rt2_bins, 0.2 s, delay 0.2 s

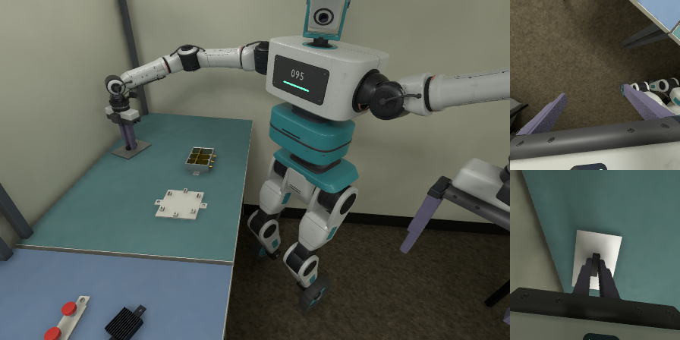R 508 -557 21, 0 0 -100, -46 89 0, 15. L 352 529 280, 0 0 -100, 0 -100 0, 128. Base. Camera 730 492 608, -54 -60 -59, -77 64 6

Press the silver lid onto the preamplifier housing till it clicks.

0 127 129 140 128 128 128 255 128 128 128 128 128 128 0 128 128 128
